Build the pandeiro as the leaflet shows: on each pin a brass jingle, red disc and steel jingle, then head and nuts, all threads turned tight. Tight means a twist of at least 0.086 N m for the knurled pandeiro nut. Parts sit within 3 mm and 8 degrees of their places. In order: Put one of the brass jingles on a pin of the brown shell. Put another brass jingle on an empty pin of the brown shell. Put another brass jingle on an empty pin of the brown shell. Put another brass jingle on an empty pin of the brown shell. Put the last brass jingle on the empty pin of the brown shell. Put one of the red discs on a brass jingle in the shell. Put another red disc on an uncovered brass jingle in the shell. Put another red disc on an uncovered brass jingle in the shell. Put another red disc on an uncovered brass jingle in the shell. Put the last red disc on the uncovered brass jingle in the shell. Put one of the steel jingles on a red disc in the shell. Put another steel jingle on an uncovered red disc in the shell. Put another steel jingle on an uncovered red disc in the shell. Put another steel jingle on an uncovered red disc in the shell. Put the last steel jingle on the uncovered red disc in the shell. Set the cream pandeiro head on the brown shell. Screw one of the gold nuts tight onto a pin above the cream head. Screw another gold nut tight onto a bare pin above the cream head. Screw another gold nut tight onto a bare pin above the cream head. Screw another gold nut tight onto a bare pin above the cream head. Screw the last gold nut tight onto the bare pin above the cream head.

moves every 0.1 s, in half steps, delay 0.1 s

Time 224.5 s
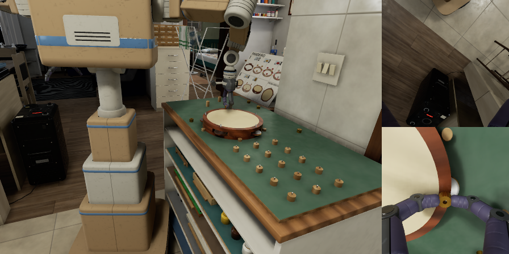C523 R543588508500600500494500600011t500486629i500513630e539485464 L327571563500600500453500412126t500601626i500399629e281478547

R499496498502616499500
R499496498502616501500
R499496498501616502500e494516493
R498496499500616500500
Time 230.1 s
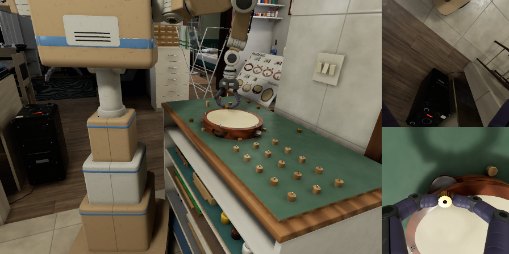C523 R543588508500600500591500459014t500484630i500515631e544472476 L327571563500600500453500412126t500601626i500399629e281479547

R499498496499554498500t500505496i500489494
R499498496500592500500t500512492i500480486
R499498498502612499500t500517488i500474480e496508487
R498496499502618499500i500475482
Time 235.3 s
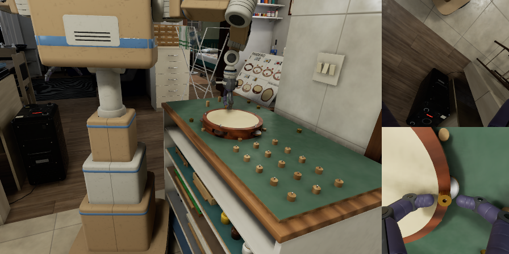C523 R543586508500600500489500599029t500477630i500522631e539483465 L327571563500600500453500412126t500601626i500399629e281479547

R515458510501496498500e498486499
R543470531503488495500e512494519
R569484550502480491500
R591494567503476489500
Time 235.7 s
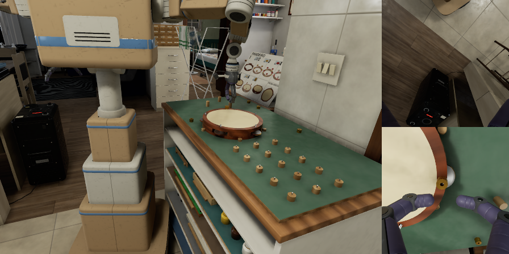C523 R549579512502600501483499599029t500477630i500522631e541481468 L326571563500600500453500412126t500601626i500399629e281479547

R604498576502474487500
R607500579504476486500
R604504578504482484500
R606508577504490484500
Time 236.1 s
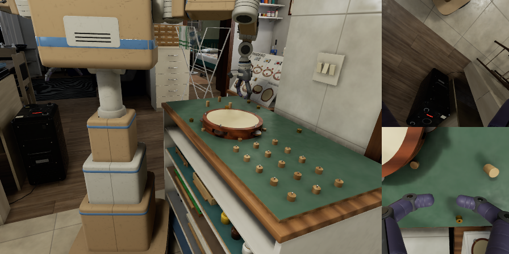C523 R567579526509600503468500595029t500477630i500522631e547482480 L327571563500600500453500412126t500601626i500399629e281479547

R601516574504496486500
R580534560505498488500
R559552543503500489500
R528550519502500493500
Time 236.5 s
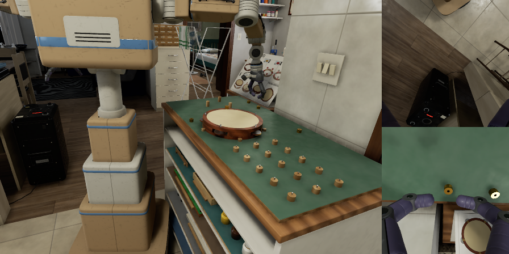C523 R587584541516598507464500593029t500477630i500522631e551484498 L327571563500600500453500412126t500601626i500399629e281479547

R510540505503500495500
R499520496
hold
hold
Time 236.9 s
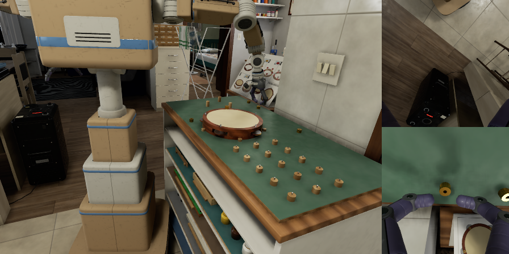C523 R591592544519598507463500593029t500477630i500522631e551487506 L327571563500600500453500412126t500601626i500399629e281479547

hold
R500510500
R500522500
R500526500
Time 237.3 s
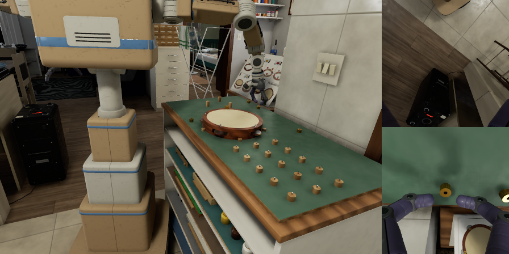C523 R591594544519598508464500593029t500477630i500522631e551488508 L327571563500600500453500412126t500601626i500399629e281479547

R502522499
R502512499
R499504498
hold
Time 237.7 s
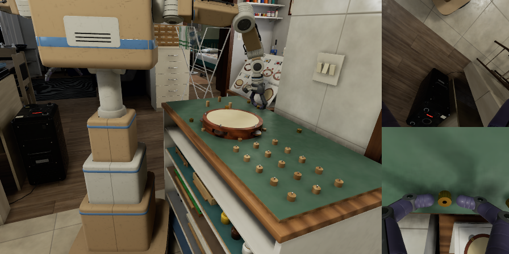C523 R592598544519598508464500593029t500477630i500522631e551489511 L327571563500600500453500412126t500601626i500399629e281479547

R497496497500498500500
hold
hold
Rt500506500i500494500
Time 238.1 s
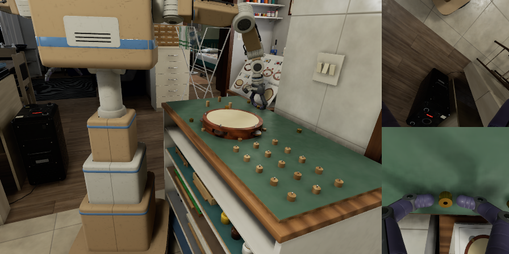C523 R592599544519598508463500593029t500477630i500522631e551489511 L327571563500600500453500412126t500601626i500399629e281479547

Rt500502500i500497499
Rt500508497i500488494
Rt500503500i500495500
Rt500502501
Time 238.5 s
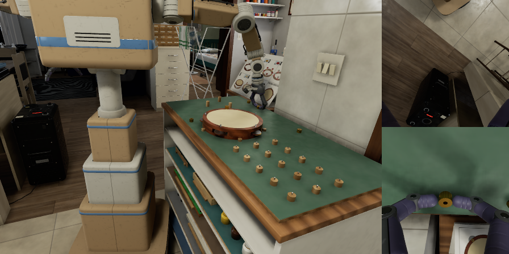C523 R592599544519598508463500593015t500483628i500515628e551489511 L327571563500600500453500412126t500601626i500399629e281479547

Rt500499500i500498500
Rt500507496i500487492
Rt500514491i500478484
Rt500515490i500478484
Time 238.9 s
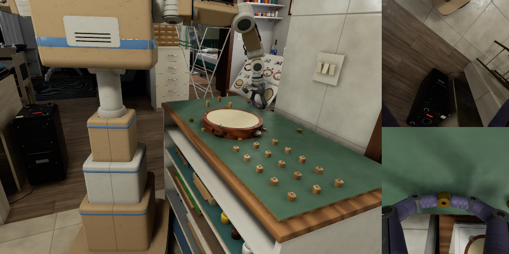C523 R592599544519598508463500593012t500484628i500512628e551489511 L327571563500600500453500412126t500601626i500399629e281479547

Rt500517490i500476483
R498496499
Rt500517490i500475483
R498494499t500516490
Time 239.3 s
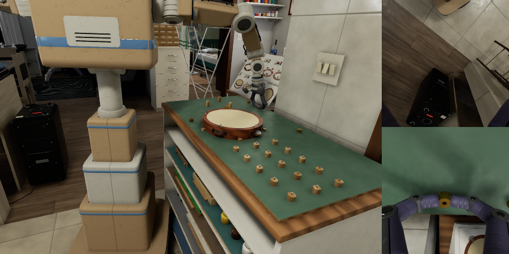C523 R592599544519598508463500593011t500485629i500513629e551489511 L327571563500600500453500412126t500601626i500399629e281479547

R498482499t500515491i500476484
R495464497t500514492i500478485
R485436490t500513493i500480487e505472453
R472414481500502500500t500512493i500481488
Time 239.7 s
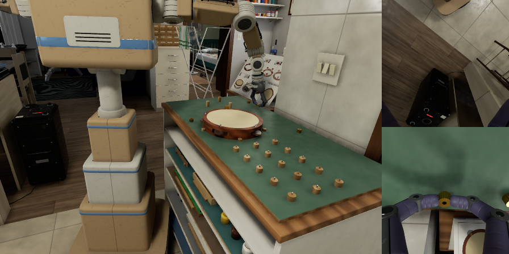C523 R591592544519598508463500593011t500485629i500513629e551486505 L327571563500600500453500412126t500601626i500399629e281479547

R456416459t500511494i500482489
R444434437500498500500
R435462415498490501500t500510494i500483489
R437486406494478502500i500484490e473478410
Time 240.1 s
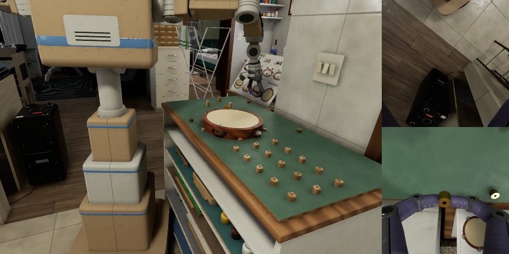C523 R582579535520598508462500593011t500485629i500512630e550481491 L327571563500600500453500412126t500601626i500399629e281479547

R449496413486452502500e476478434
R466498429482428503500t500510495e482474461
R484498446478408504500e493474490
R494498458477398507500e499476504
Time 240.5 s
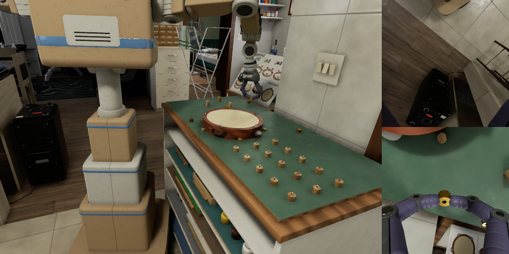C523 R573579518516599505425509565011t500485629i500512630e545474476 L327571563500600500453500412126t500601626i500399629e281479547

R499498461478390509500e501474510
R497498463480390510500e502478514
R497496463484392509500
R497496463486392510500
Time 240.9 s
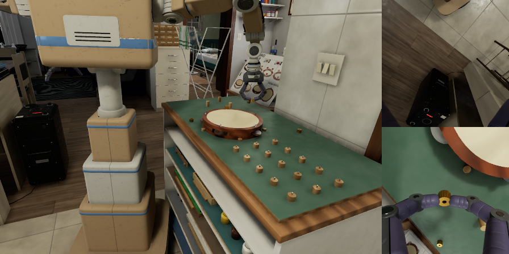C523 R573579512508600500400508503011t500485629i500512630e545471478 L327571563500600500453500412126t500601626i500399629e281479547

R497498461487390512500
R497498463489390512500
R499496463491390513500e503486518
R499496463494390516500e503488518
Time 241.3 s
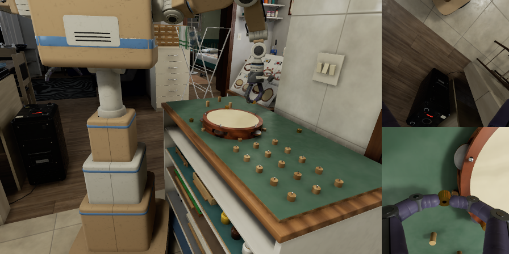C523 R572579504502600495426498433011t500485629i500512630e546466482 L327571563500600500453500412126t500601626i500399629e281479547

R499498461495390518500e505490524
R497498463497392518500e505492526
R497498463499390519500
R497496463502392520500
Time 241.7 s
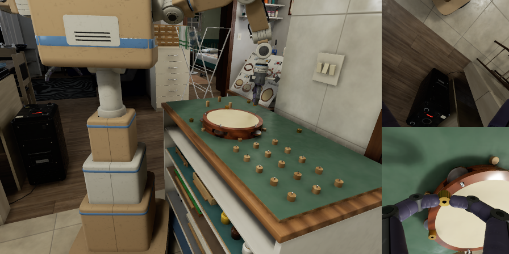C523 R572579497494599490495490401011t500485629i500512630e546464487 L327571563500600500453500412126t500601626i500399629e281479547

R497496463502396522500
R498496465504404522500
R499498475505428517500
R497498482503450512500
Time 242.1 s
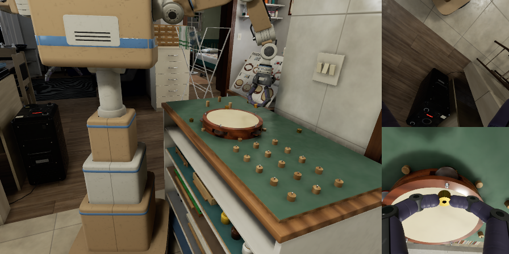C523 R572579490487598486561497421011t500485629i500512630e547463492 L327571563500600500453500412126t500601626i500399629e281479547

R499498490502474506500
hold
hold
R498496499
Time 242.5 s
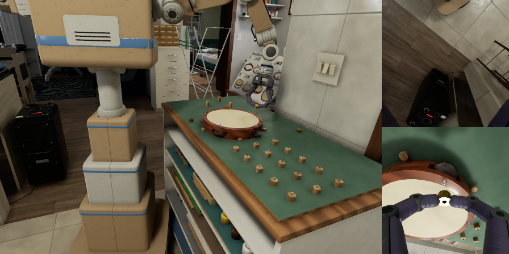C523 R572579488486598485573500432011t500485629i500512630e548463495 L327571563500600500453500412126t500601626i500399629e281479547

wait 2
R498510501
R501522502
R501524502
R500516500
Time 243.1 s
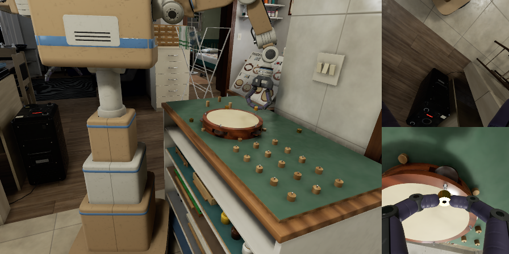C523 R572583489486598485573500432011t500485629i500512630e549467496 L327571563500600500453500412126t500601626i500399629e281479547

R498510499
R498506499
R497506497
R499506498
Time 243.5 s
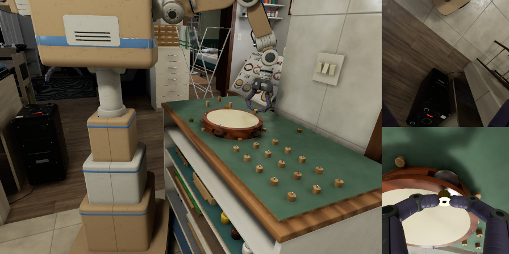C523 R572585489486598485573500432011t500485629i500513630e549468496 L327571563500600500453500412126t500601626i500399629e281479547

R499506498
R498504499
hold
hold
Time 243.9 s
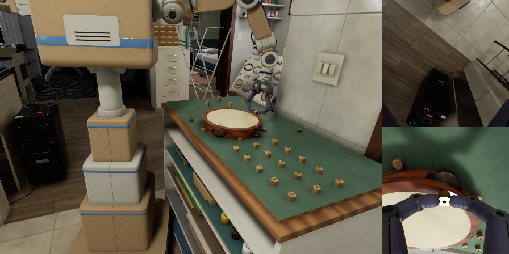C523 R572587489486598485573500432012t500484630i500513630e550469497 L327571563500600500453500412126t500601626i500399629e281479547

Rt500507496i500487492
Rt500502499i500495498
Rt500499500i500501500
Rt500497500i500503500
Rt500496500i500504500
hold
Rt500499500
Ri500502500
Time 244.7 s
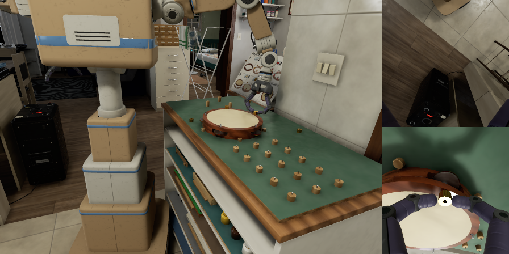C523 R572587489486598485573500432020t500480630i500517630e550469497 L327571563500600500453500412126t500601626i500399629e281479547

R499498498501500498500
R499500498508500491500e496494480
R497500497516500485500i500501501
R497500497522500481500
